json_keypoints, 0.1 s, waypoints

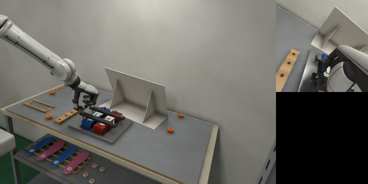R 490 -259 108, 0 0 -100, 97 -23 0, 6, tips 24 46 155, 25 83 157, 9 64 89, -15 61 79, -31 59 72. Base. Camera -339 -911 683, 85 36 -39, 43 -90 11
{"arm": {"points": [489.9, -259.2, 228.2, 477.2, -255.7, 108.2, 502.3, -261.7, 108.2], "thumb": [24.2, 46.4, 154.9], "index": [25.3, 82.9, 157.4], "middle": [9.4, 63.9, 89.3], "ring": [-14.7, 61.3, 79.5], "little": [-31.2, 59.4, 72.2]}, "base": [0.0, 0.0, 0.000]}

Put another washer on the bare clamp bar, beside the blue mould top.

{"arm": {"points": [488.1, -259.4, 222.2, 479.5, -256.3, 102.1, 500.0, -261.1, 102.3], "thumb": [25.4, 51.3, 152.6], "index": [25.8, 77.1, 154.8], "ring": [-15.0, 61.8, 79.1], "little": [-30.2, 58.7, 73.0]}, "base": [-0.4, -0.3, 0.001]}
